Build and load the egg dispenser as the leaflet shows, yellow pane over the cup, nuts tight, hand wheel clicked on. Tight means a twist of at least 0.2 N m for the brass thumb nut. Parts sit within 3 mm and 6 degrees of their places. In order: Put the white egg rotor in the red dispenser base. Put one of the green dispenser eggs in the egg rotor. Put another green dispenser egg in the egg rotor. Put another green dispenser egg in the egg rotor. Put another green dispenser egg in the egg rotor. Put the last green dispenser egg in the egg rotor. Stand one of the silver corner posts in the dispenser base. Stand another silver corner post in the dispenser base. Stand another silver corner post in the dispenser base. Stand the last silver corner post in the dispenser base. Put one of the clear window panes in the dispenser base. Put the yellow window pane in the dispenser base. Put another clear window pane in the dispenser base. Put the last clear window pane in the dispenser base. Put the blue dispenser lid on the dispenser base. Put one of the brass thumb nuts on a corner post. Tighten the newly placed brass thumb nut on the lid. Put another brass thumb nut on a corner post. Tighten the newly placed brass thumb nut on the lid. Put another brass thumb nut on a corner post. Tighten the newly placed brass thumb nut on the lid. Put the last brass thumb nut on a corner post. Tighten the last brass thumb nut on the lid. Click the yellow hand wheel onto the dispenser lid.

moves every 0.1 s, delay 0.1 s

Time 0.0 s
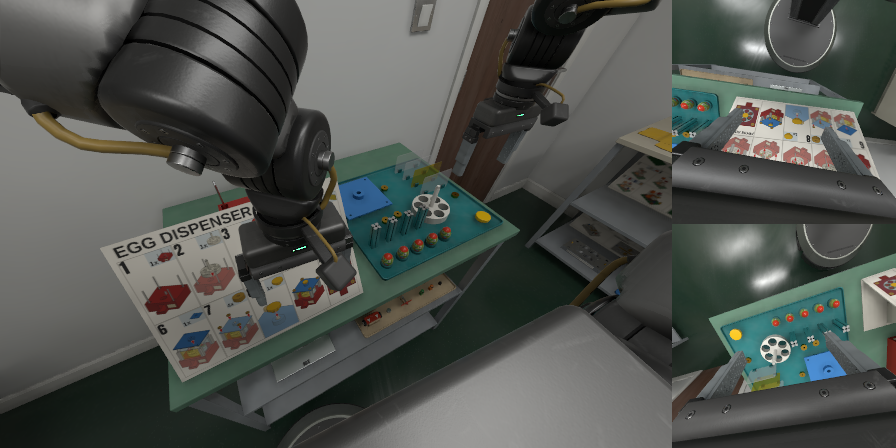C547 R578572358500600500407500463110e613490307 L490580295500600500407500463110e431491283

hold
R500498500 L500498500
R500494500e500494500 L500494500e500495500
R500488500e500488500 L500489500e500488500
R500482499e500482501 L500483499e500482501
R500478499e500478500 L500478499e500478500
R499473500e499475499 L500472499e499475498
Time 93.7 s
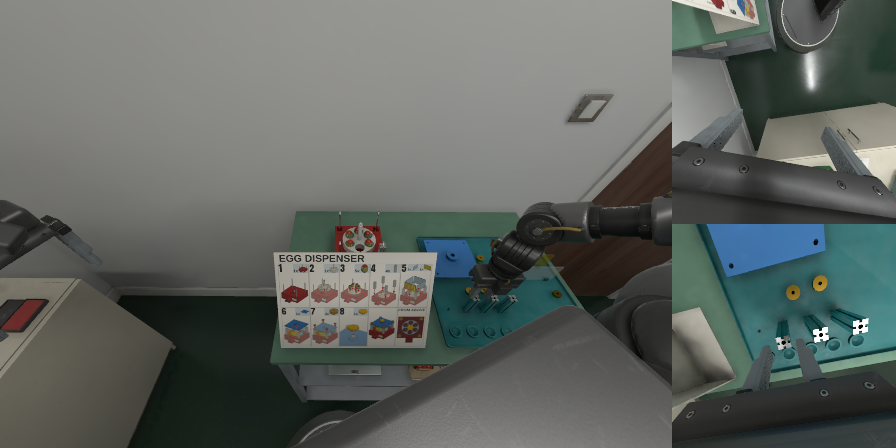C547 R607666333500600500600500498034e643556304 L401580291500600500461500408110e369495240

R500513500
R499522499
R500527499e491512511
R500526499e493513509
R501518499
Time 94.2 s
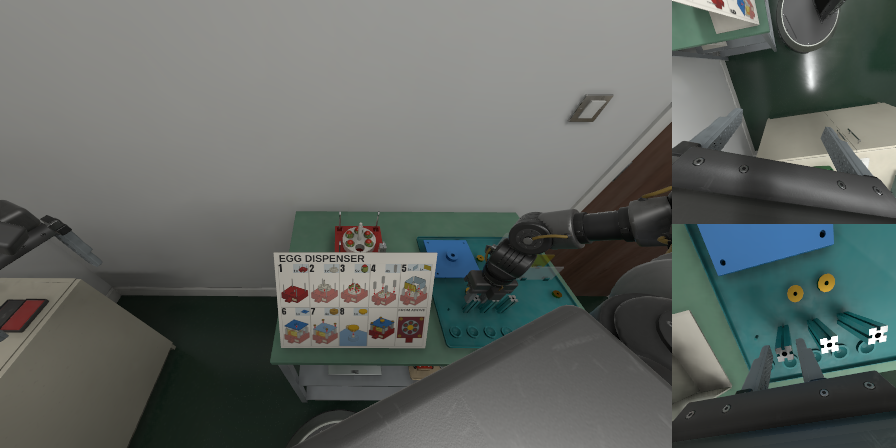C547 R607675333500600500600500498034e640558308 L401580291500600500461500408110e369495240

R500508500
hold
R499500499
R499500500500500500466
hold
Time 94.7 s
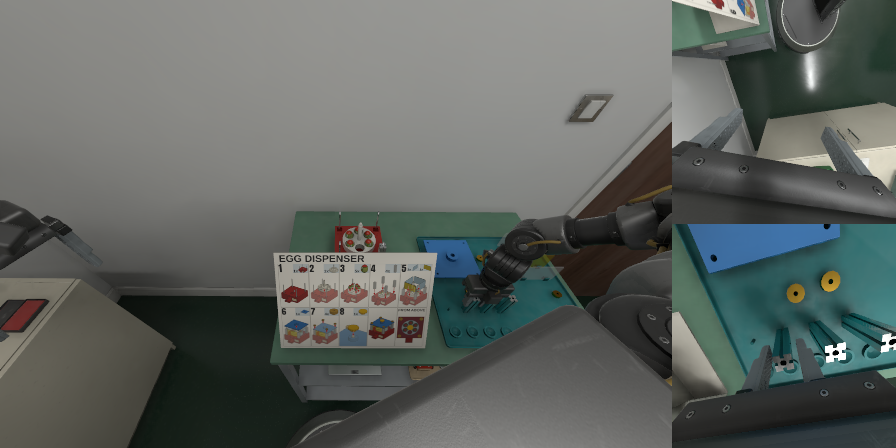C547 R607678333500600500600500498034e639561309 L401580291500600500461500408110e369495240

R500500500
hold
hold
hold
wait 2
R500493500
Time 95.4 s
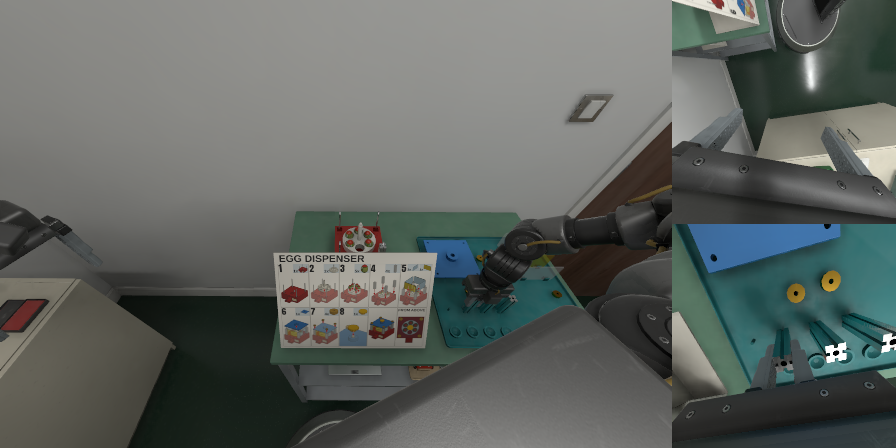C547 R607678333500600500600500498020e639561309 L401580291500600500461500408110e369495240

R499484501
R496469503
R493457505
R486449511
R480447516
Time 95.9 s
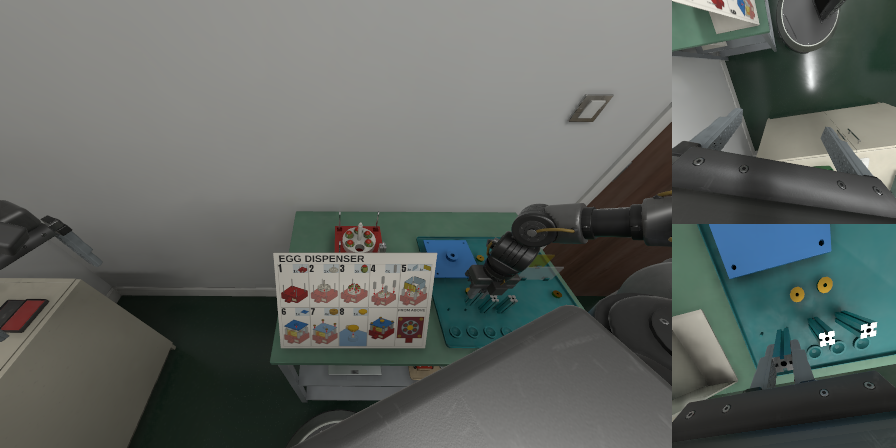C547 R605665334500600500600500498020e642558305 L401580291500600500461500408110e368495240

R474448522
R468452525
R461462528
R454472531
R449482532e461490547 Le500500499
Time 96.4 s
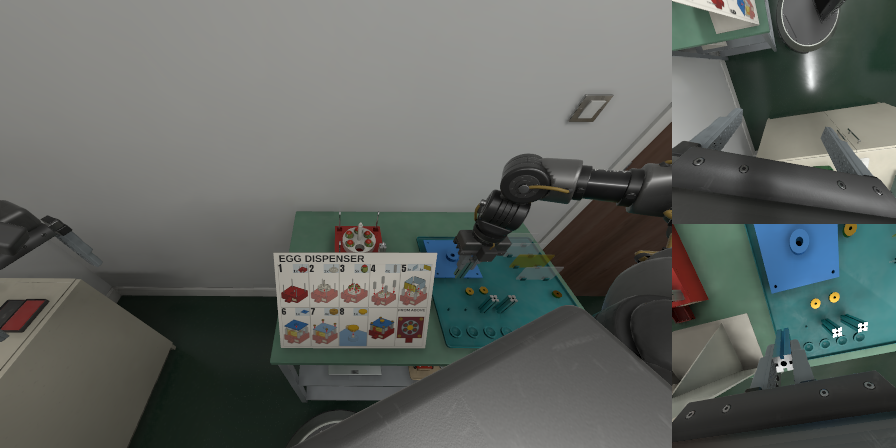C547 R590643346500600500600500498020e638553311 L401580291500600500461500408110e368495240

R446489531e457489547
R444492529e452486544
R443493527e451488540
R443493524e447489536
R442492522e446484532
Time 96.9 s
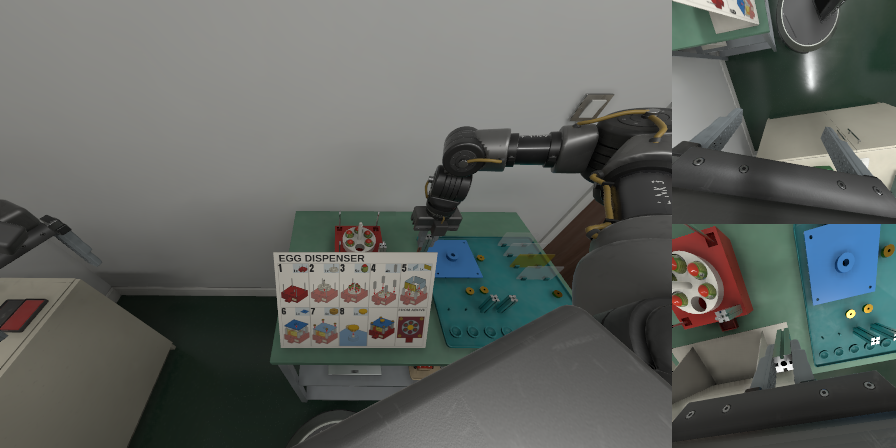C547 R564638360500600500600500498020e616548333 L401579291500600500461500408110e369495240

R441493520e445484528
R440492518
R439492515
R439492513
R439493510e443495513
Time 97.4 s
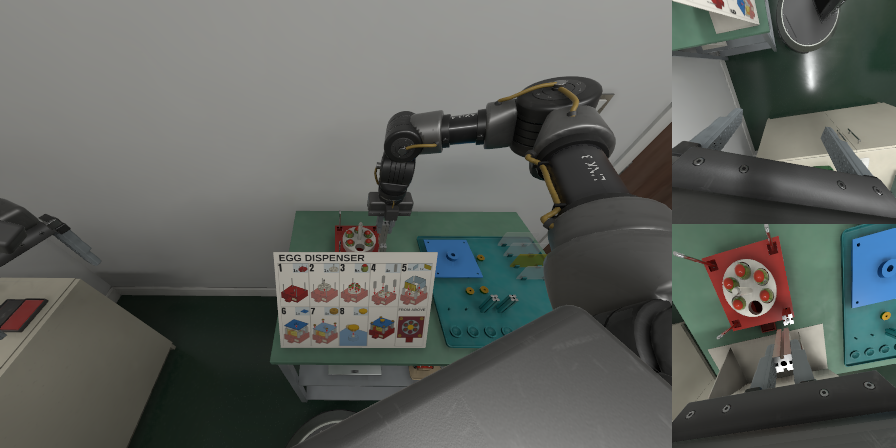C547 R535634370500600500600500498020e589542347 L401579291500600500461500408110e369495240

R439494507e440489509
R442497505e442490505
R451502504
R468508502
R485513501
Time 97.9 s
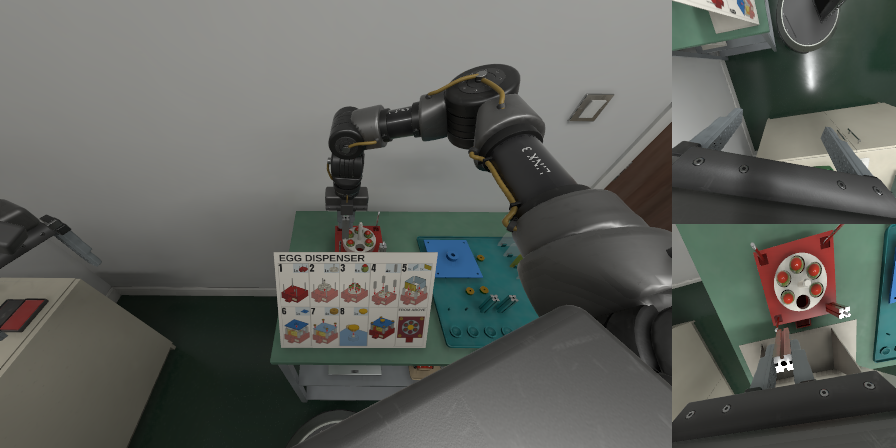C547 R508633373500600500600500498020e562539352 L401579291500600500461500408110e369495240

R498511500
hold
hold
hold
hold
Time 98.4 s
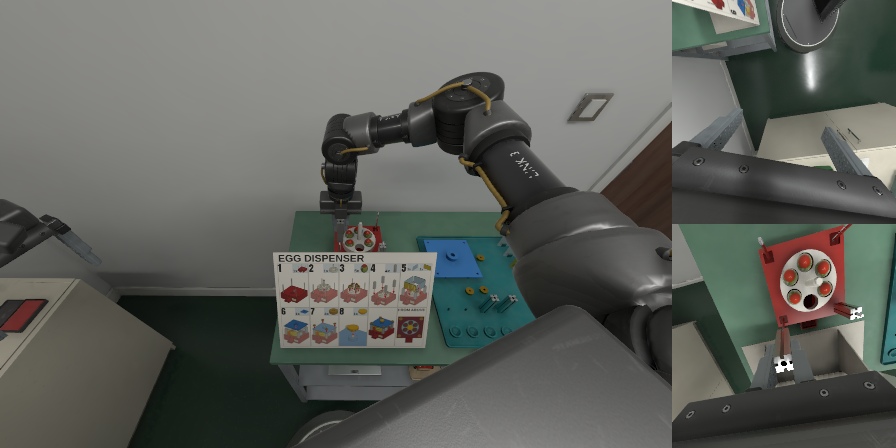C547 R506637373500600500600500498020e557542352 L401579291500600500461500408110e368495240

R499500500
hold
hold
hold
hold
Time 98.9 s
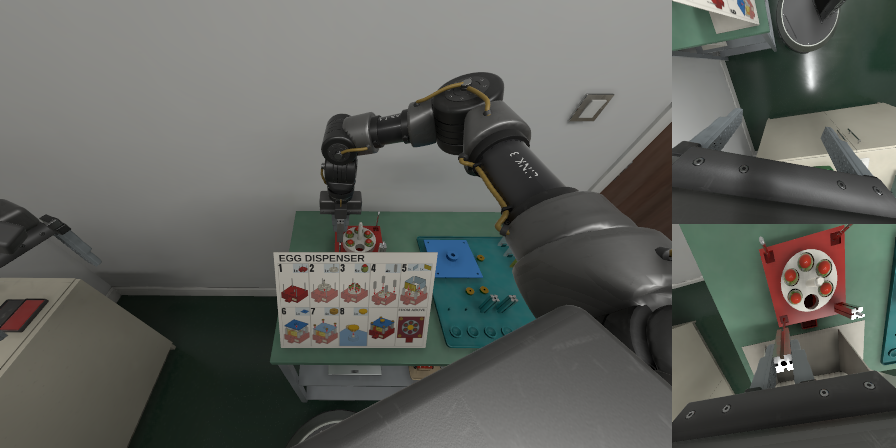C547 R506637373500600500600500498020e557542352 L401579291500600500461500408110e369495240

hold
R500502499
R500504499
R501507500
R501507500
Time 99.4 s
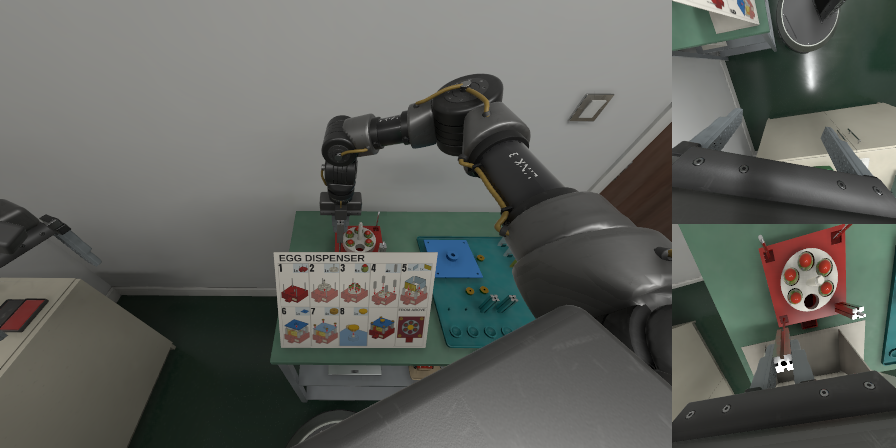C547 R506638373500600500600500498020e557543352 L401579291500600500461500408110e369495240

R501507500
R500505500
R499503500
hold
R500500499
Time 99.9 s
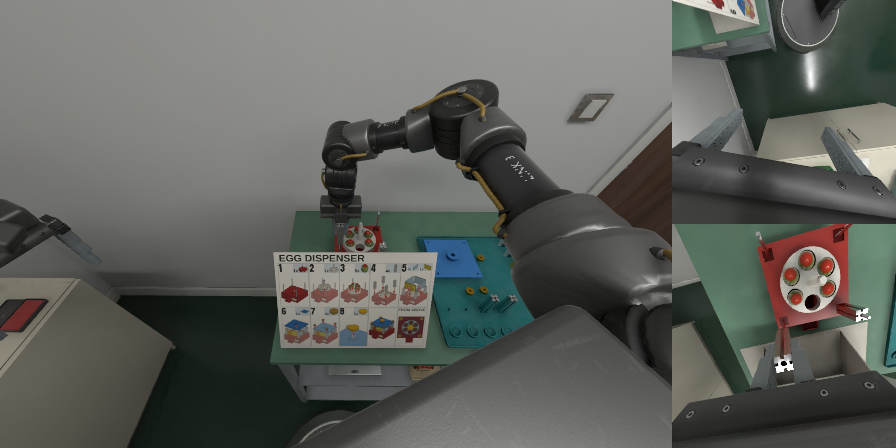C547 R506640373500600500600500498020e557545352 L401579291500600500461500408110e369495240

hold
hold
R500505500
R500511500
R500523500
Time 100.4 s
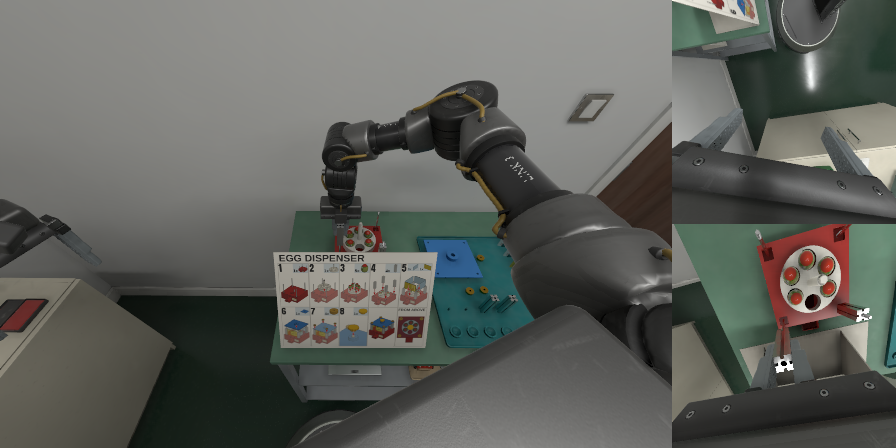C547 R506641373500600500600500498020e557545352 L401579291500600500461500408110e369495240

R500532500
R500538500
R500538500
R500531500
R500523500
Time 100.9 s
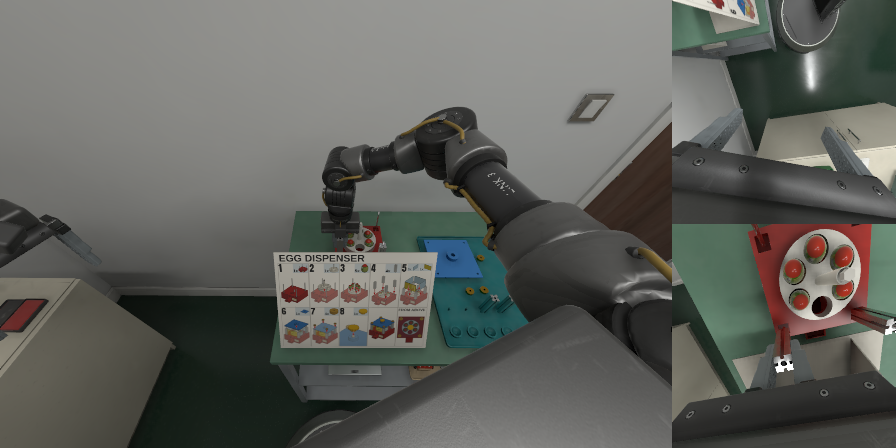C547 R506658373500600500600500498020e554556352 L401579291500600500461500408110e369495240

R500513500
R500508500
R500504499
hold
hold
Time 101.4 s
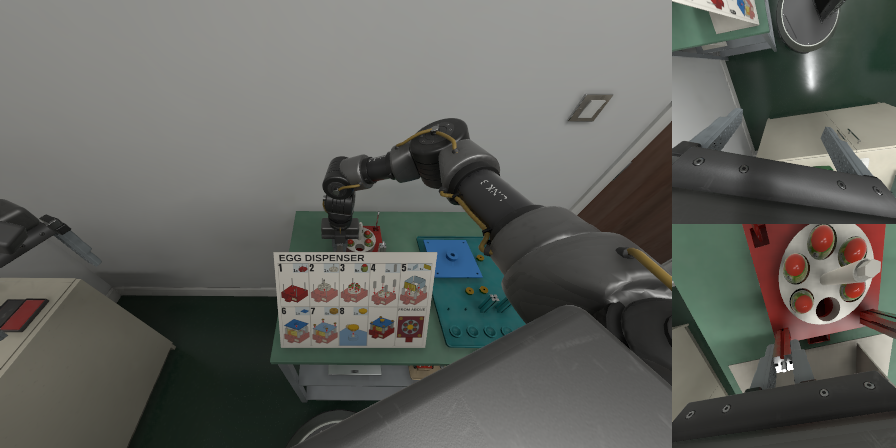C547 R506663374500600501600500498020e552560352 L401579291500600500461500408110e369495240

hold
R501502500500500499500
R501501500501500499500
R500501500501500501500
R499501500500501503500
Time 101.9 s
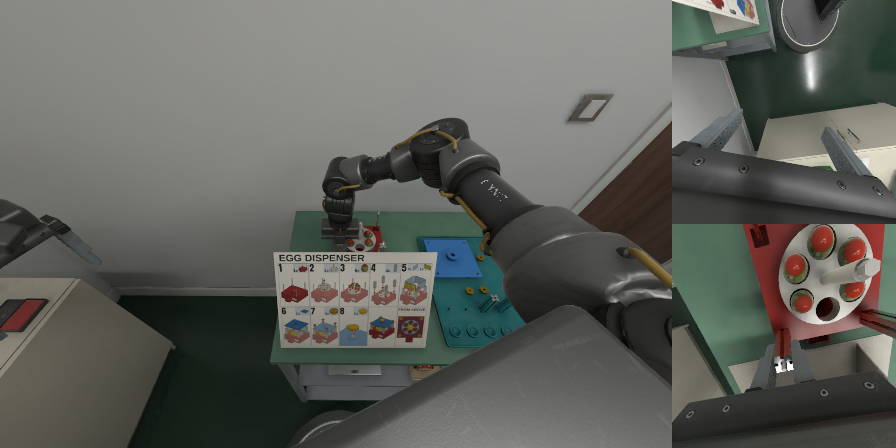C547 R506662373500600501600500498020e553560352 L401579291500600500461500408110e369495240

R500501500497500501500
R500501499496500499500
R500501499498500498500
R499500499501500499500
R500500500
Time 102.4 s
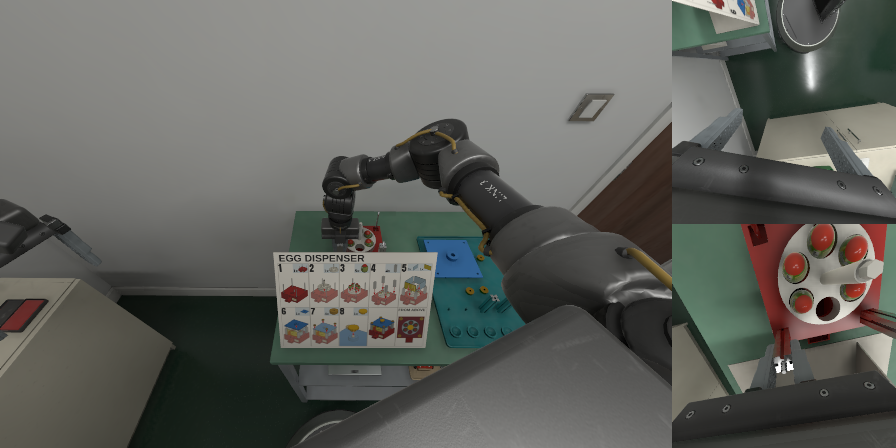C547 R506663373500600499600499498020e552560351 L401579291500600500461500408110e369495240

R500501500501500501500
hold
hold
hold
R500502500
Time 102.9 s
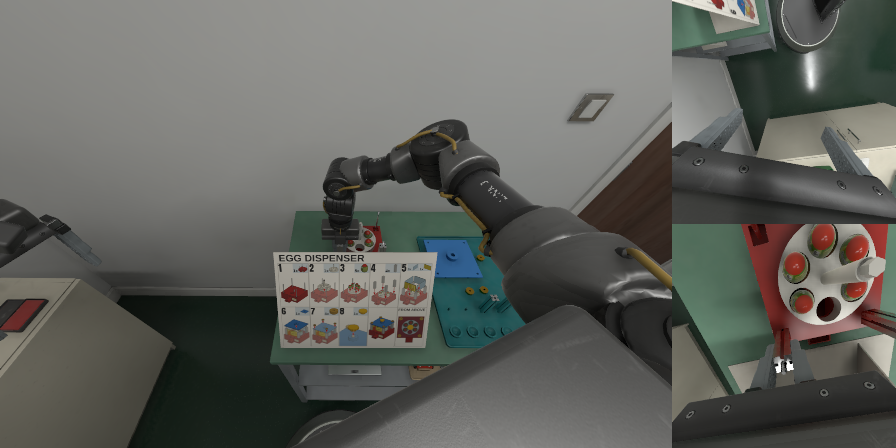C547 R506663373500600500600500498020e553561351 L401579291500600500461500408110e369495240

R500504500500500500510
R500504499
hold
hold
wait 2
R501495500e499493501
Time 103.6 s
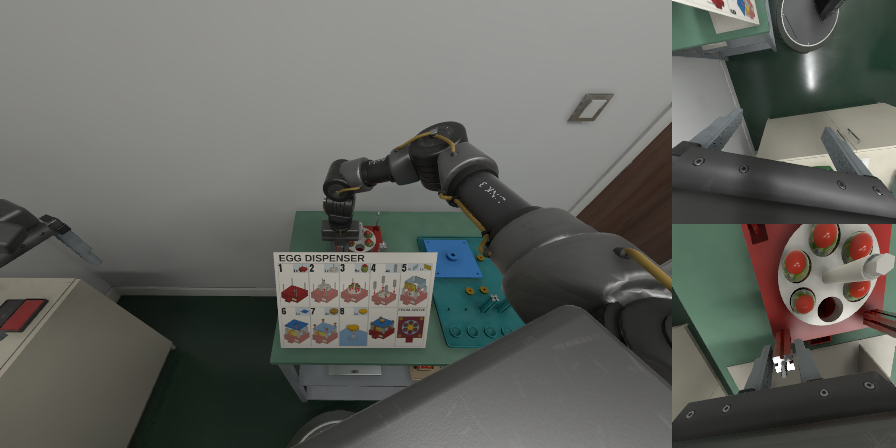C547 R506665373500600500600500498030e552562351 L401579291500600500461500408110e369495240

R501489500
R500477500
R500469499
R499461500
R500463500
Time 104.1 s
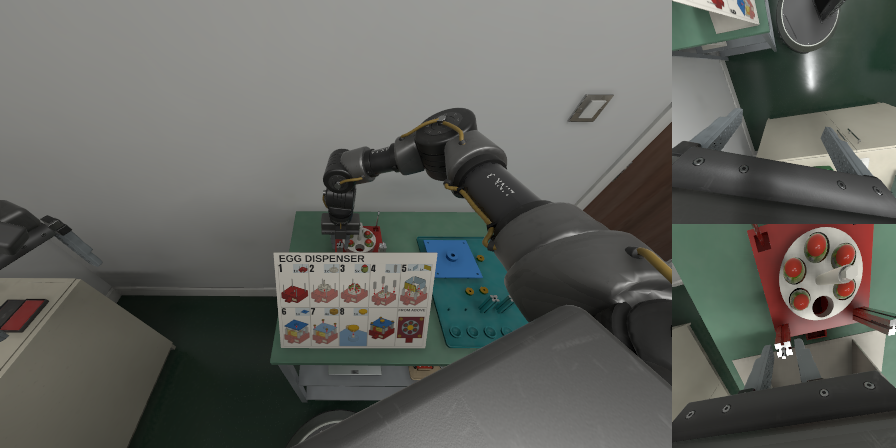C547 R506655373500600500600500498030e554556352 L401580291500600500461500408110e369495240

R501471500
R501482500
R500491500
hold
hold
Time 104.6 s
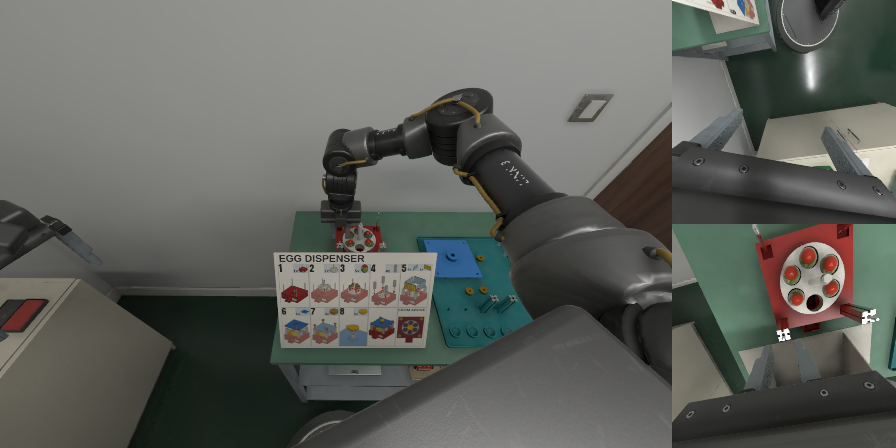C547 R506645373500600500600500498030e556548352 L401580291500600500461500408110e369495240

hold
B500500502
B500500511
B500500528
R498500499 L499500499 B500500545
B500500554
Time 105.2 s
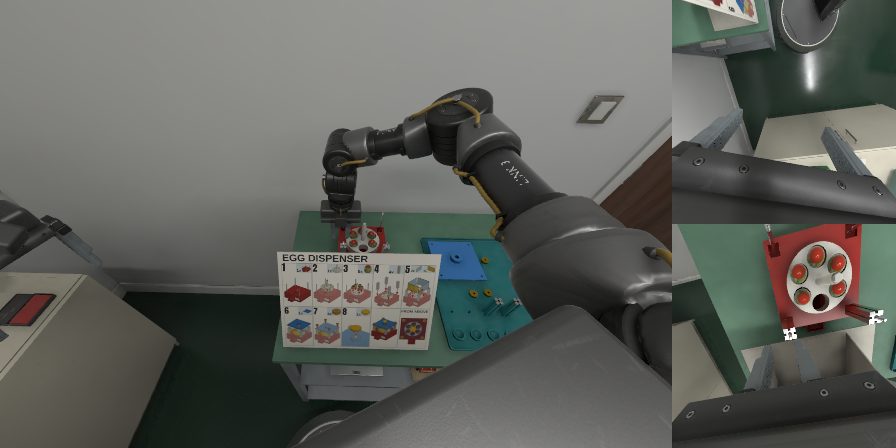C547 R506645373500600500600500498030e556548352 L401580291500600500461500408110e368495240

L496501497 B500500552
L498500498 B500500540
B500500520
L505498502
R505501502 L506499503
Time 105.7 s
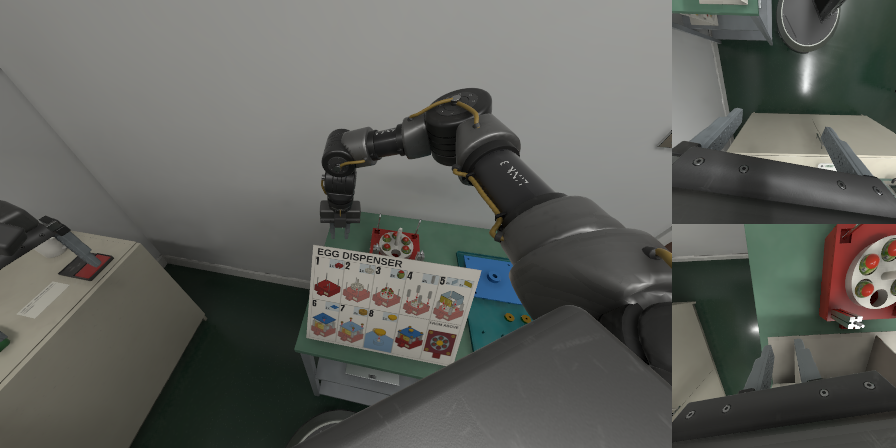C547 R506645373500600500600500498030e557548353 L401580291500600500461500408110e370495240

hold
R500500500
hold
hold
hold
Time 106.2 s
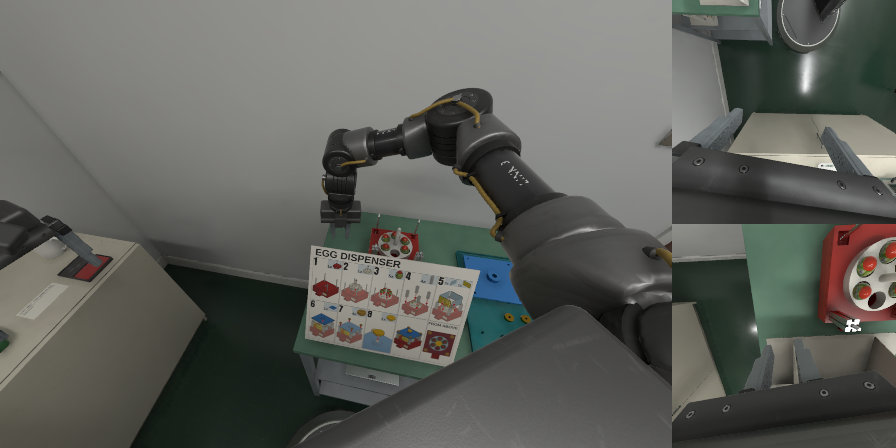C547 R506645373500600500600500498030e556548352 L401580291500600500461500408110e369495240

L502499501
hold
hold
R504497499
R511495499500500500504
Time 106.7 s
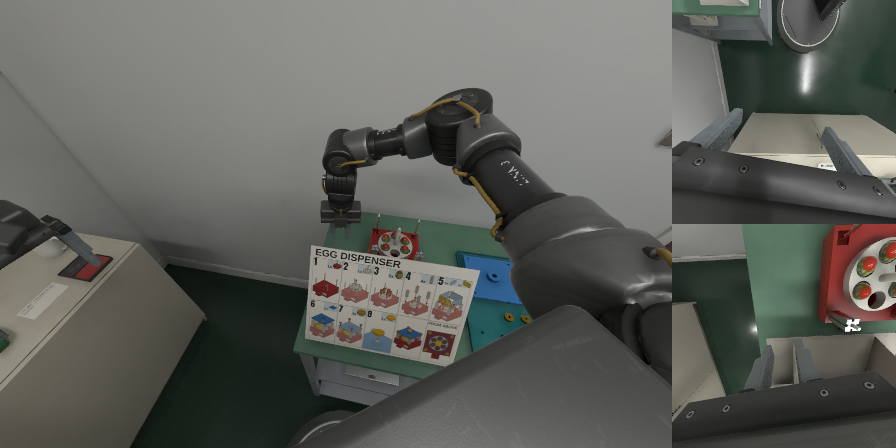C547 R506645373500600500600500498030e556548352 L401580291500600500461500408110e368495240

R526495500500501500500
R540498500
R552499500500502500500
R557499499500502500500
R559498496500502500500
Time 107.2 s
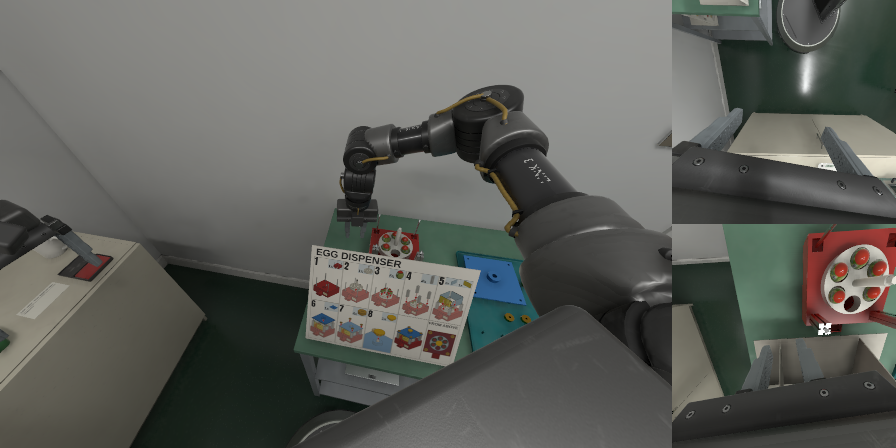C547 R520643373500600500600500497034e570547352 L401580291500600500461500408110e369495240

R559498494500502500500
R558498492500502500500e552495484
R557498490500502500500e548495482
R557499488500502499500
R557498486500502499500
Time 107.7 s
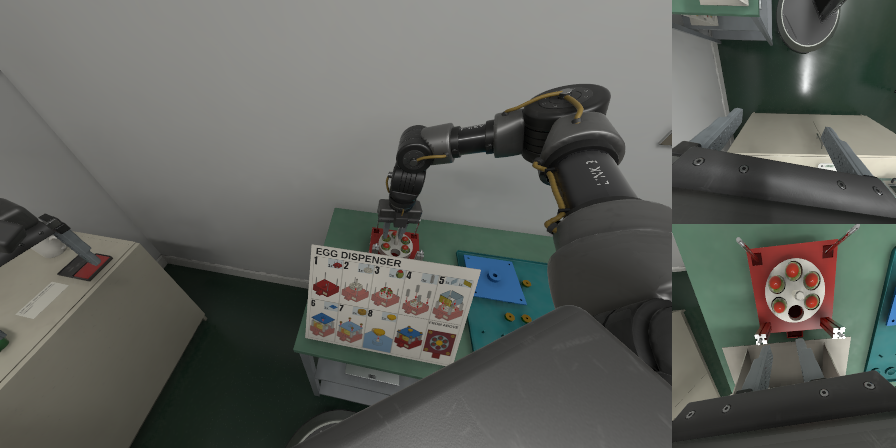C547 R548642370500600500600500493034e596544345 L401579291500600500461500408110e369495240

R557500483499502500500
R555498482499502500500
R555498479500502500500
R554498476500502500500
R552498473500502500500
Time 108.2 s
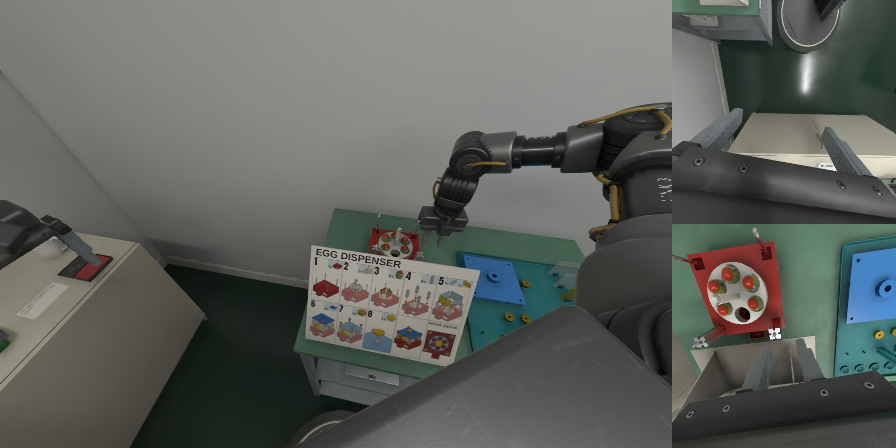C547 R573642362500600500600500490034e620546330 L401580291500600500461500408110e369495240

R552498471
R551499470500502499500
R549501470500502499500
R547506468500502500500
R545511467500502500500
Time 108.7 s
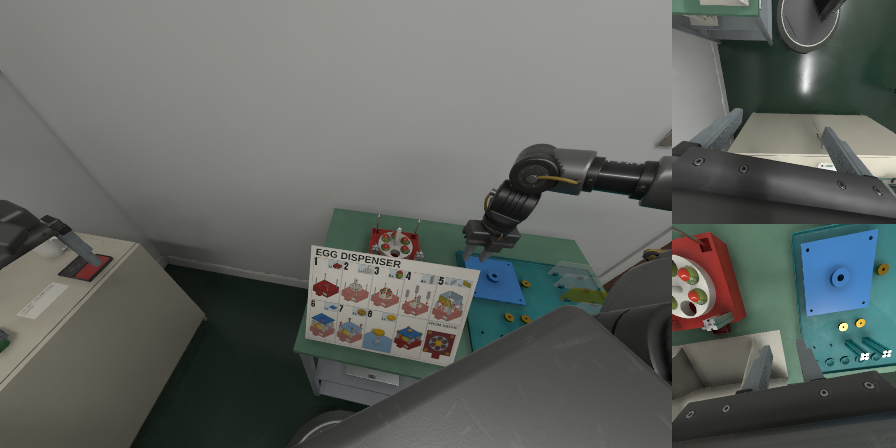C547 R601641347500600500599500487034e641551307 L401580291500600500461500408110e369495240

R543516465499502500500
R542520464500502500500e518508454
R540522462500502500500e515501455
R539522461500503499500e513499454
R537522460e510502455
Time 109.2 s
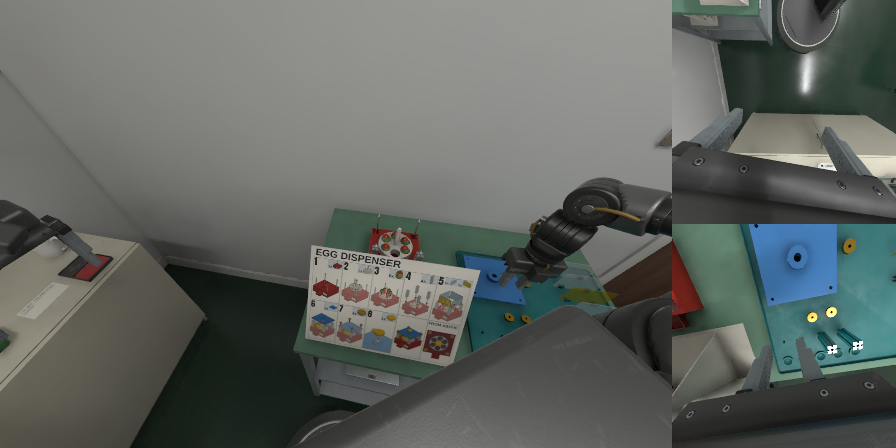C547 R622649330499600500599501484034e651556283 L401580291500600500461500408110e369495240

R535522460500502500500
R531524464500502500500
R525525471
R515522483
R507517492
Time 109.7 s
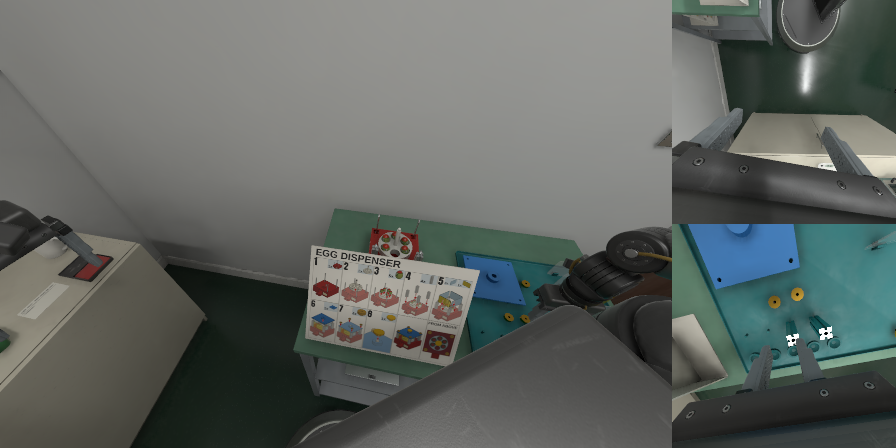C547 R638661312500600500598500480034e654557265 L401580291500600500461500408110e368495240

R501510499
R500504500
hold
hold
hold
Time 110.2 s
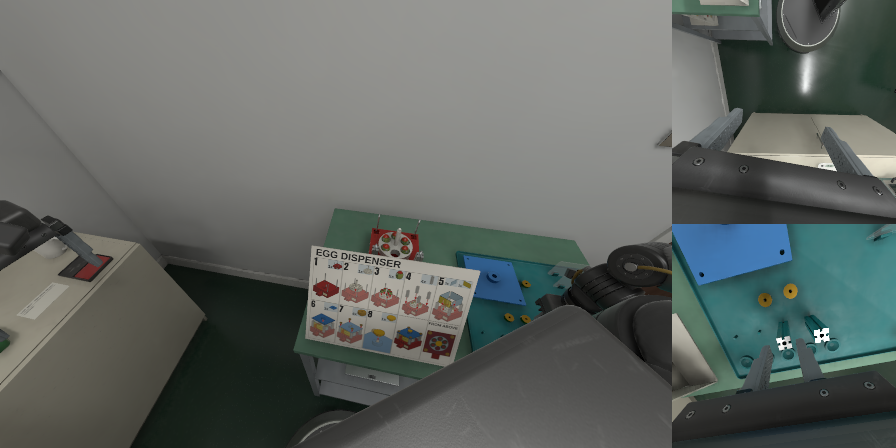C547 R640666310500600500598500480034e654557265 L401580291500600500461500408110e369495240

R500506501
R500513501e499507505
R500522501e498506514
R500528501e497500524
R500525500e496495528
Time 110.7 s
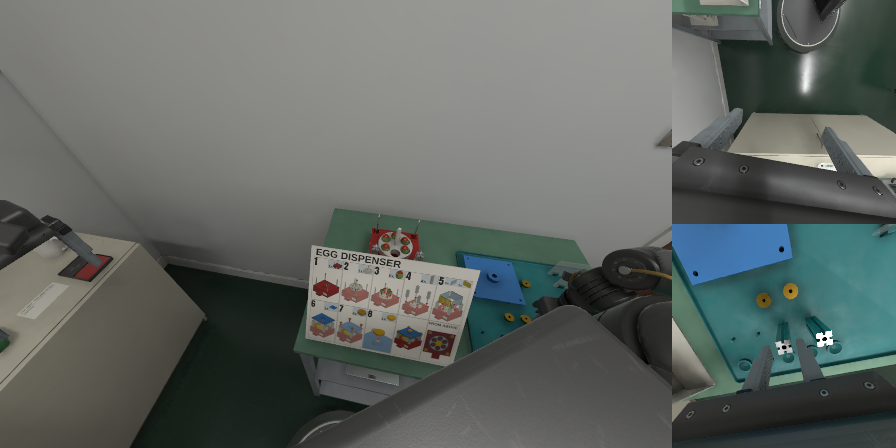C547 R640669310500600500598500480034e654559268 L401580291500600500461500408110e369495240

R500518500e496496523
R500508500501501500500
hold
hold
R500500499500500500466
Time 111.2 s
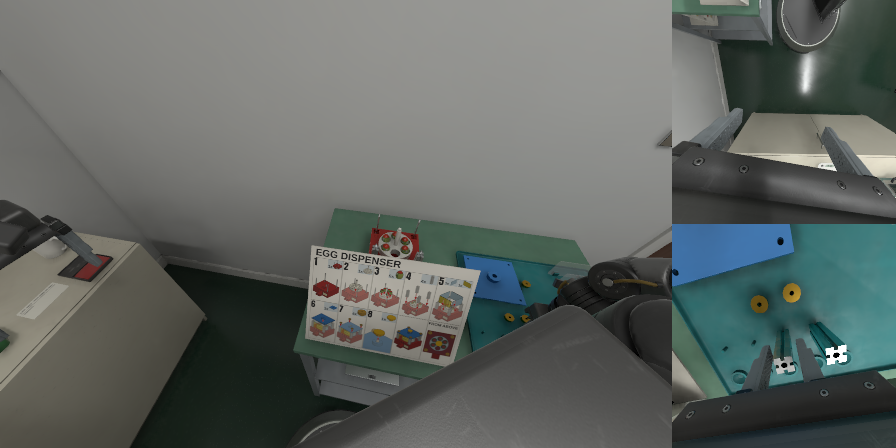C547 R640678310500600500598500479034e653557276 L401580291500600500461500408110e369495240

R500500500
hold
hold
hold
hold
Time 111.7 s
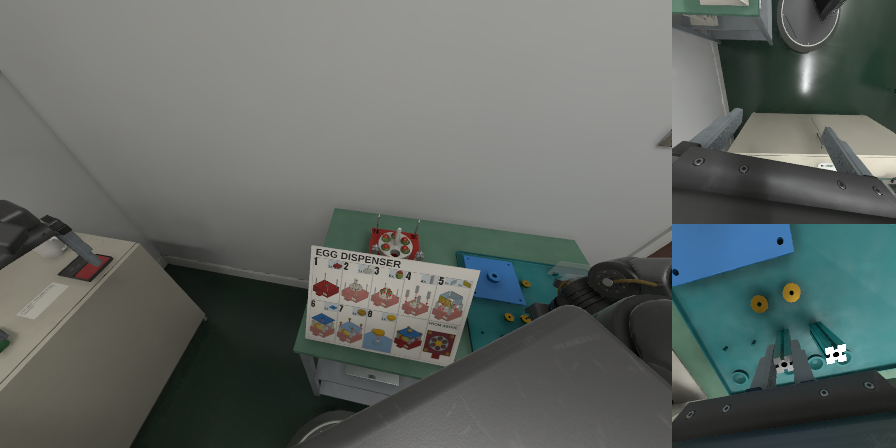C547 R640678310500600500598500479020e653557276 L401580291500600500461500408110e369495240

hold
hold
hold
R500493500e501496497
R499485501e502491494
R495472504e503486492
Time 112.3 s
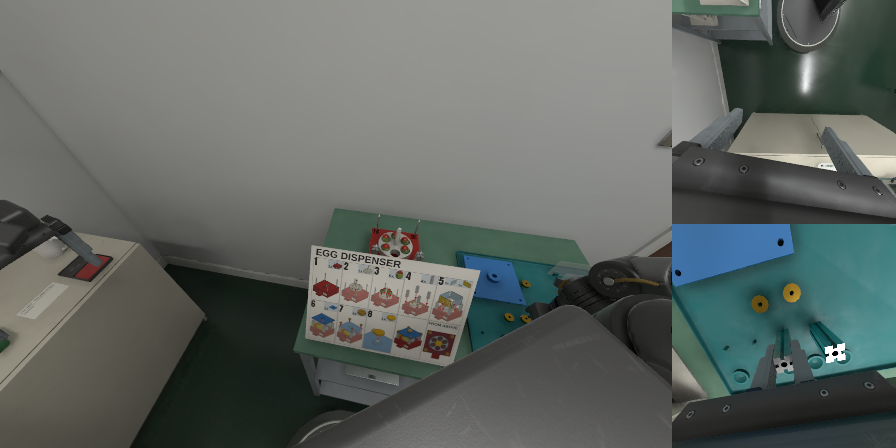C547 R640677310500600500598500479020e653557276 L401580291500600500461500408110e369495240

R488463510
R479458519
R470459528
R465463533
R463466536
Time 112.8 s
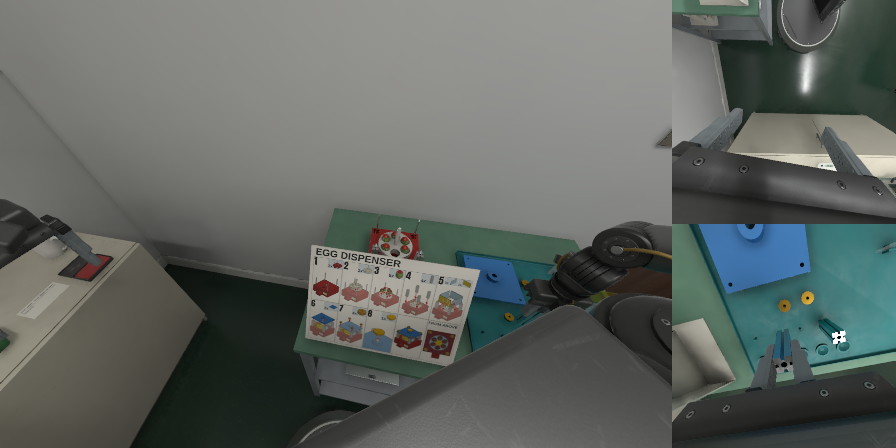C547 R631659319500600501598500479020e653552274 L401579291500600500461500408110e369495240

R463467536
R462469536
R460473537
R459478538
R457485541
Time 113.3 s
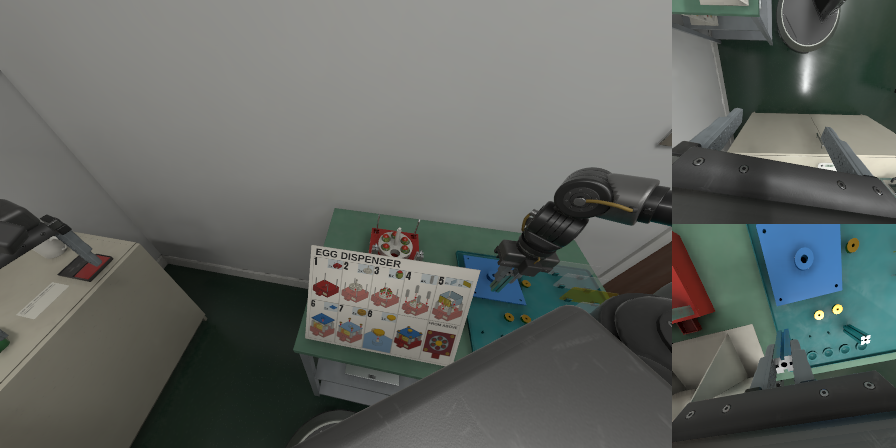C547 R613644336500600500598500479020e649553290 L401579291500600500461500408110e369495240

R456492542e472500554
R455495542e467498554
R456494541e465496549 Le500499501
R456492540e463493546 Le501500500
R456490540e460486543
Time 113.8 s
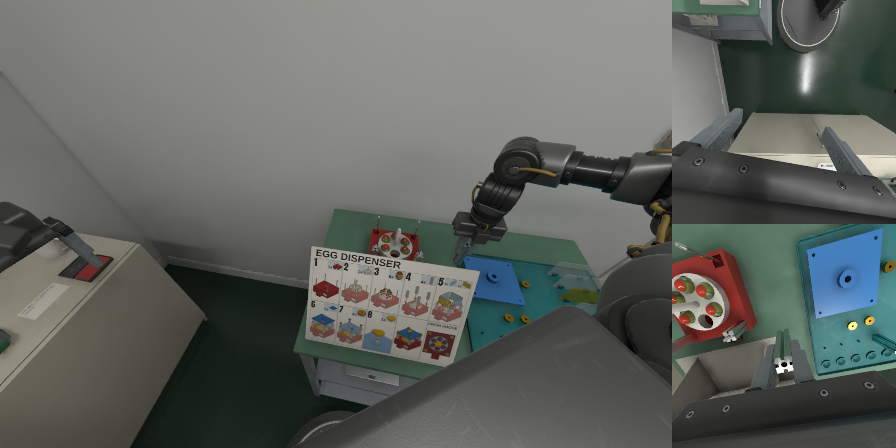C547 R592640357500600500598500479020e635553315 L401580291500600500461500408110e369495240

R457488541e457480541
R457488541e454481538
R456489542e449481536
R456490542e446484533
R456490542
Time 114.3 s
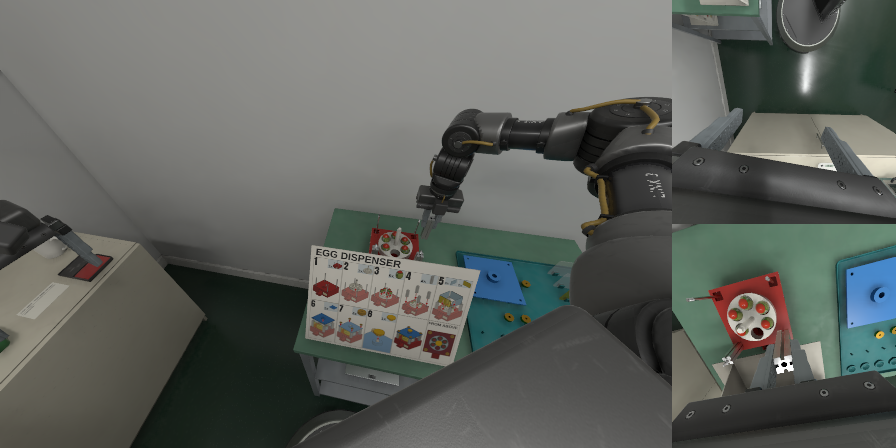C547 R573635375500600500598500479020e613545336 L401580291500600500461500408110e369495240

R457492541
R456494541
R457497540
R460502537
R465507532
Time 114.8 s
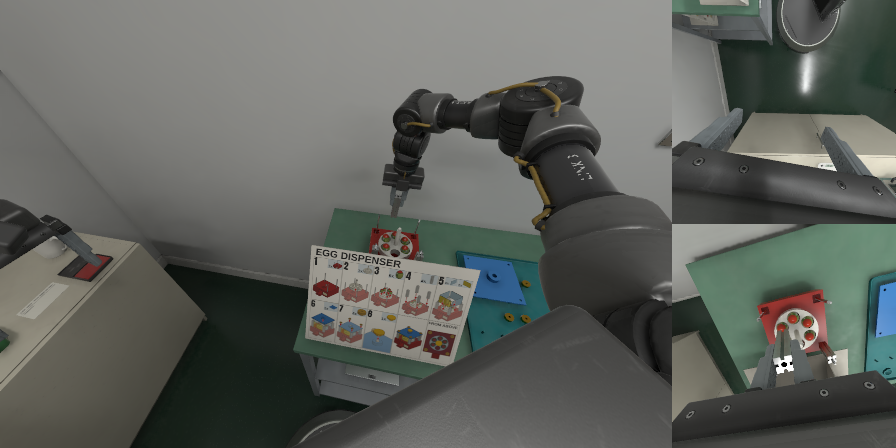C547 R549632398500600500598500479020e584542349 L401580291500600500461500408110e369495240

R478512521
R490513510
R500510502
hold
hold
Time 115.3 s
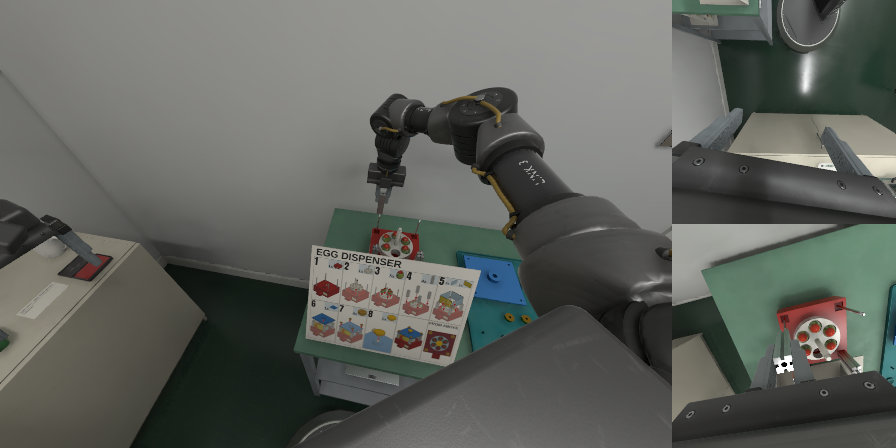C547 R542637405500600500598500479020e567548352 L401580291500600500461500408110e369495240

hold
hold
hold
hold
hold
